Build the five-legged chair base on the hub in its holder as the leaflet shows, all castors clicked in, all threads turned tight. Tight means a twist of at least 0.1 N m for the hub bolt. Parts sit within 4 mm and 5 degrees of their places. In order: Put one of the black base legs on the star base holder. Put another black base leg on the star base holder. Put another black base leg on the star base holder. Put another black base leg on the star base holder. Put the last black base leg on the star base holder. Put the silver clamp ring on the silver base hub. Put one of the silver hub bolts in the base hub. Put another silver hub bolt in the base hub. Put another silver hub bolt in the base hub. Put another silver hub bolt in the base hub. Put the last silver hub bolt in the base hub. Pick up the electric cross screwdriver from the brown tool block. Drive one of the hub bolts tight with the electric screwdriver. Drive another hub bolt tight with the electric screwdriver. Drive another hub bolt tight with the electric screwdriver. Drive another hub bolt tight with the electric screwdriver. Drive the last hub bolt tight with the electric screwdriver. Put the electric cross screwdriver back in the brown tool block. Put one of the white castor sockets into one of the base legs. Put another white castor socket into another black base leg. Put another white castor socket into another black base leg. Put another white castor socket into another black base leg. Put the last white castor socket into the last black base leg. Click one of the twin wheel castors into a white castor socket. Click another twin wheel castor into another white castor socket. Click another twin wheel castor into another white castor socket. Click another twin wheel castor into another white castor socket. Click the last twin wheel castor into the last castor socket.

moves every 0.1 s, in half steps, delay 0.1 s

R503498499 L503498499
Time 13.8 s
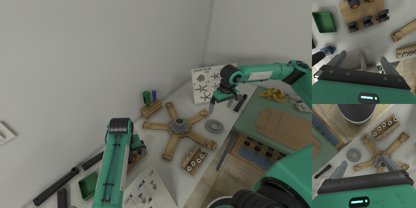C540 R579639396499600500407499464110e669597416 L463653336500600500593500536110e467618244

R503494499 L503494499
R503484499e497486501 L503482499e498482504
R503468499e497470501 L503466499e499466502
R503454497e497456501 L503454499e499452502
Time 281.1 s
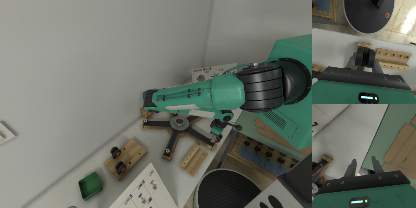C540 R648674460500600500598500483047e734583457 L580689385499600500433500426042e492607381

hold
L501504498
L501512498
L501518498
L501518498
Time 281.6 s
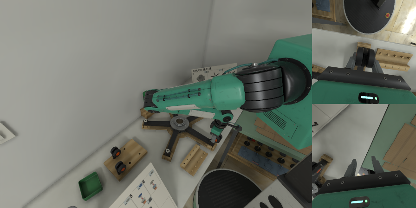C540 R648674460500600500598500483047e734583457 L581691386499600500433500426042e492608381

L499522497
L499526497
L499528497
hold
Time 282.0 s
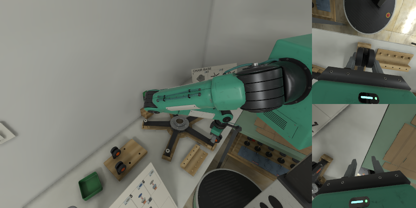C540 R648674460500600500598500483047e734583457 L581691386500600501433501426042e492608380

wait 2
L499514497
L499504497
L499498497
L499496497
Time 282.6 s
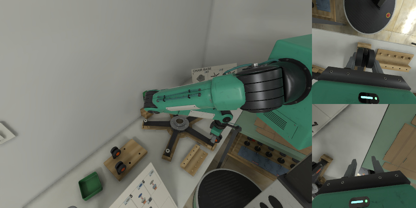C540 R648674460500600500598500483047e734584457 L581691386500600501433501426042e492608380

hold
hold
hold
L499496497499500502513
L499498497
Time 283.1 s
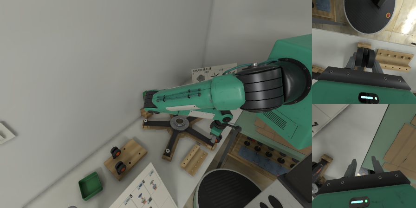C540 R648674460500600500598500483047e734583457 L581691386500600501433501426042e492608380

hold
L501500498
hold
hold
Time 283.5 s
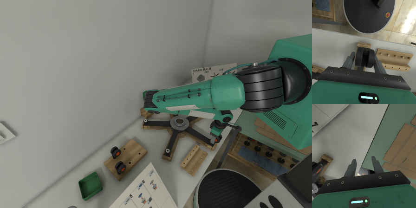C540 R648674460500600500598500483047e734583457 L580691386499600501433500426055e493608380

hold
hold
L501480498
L501458498
L501438498
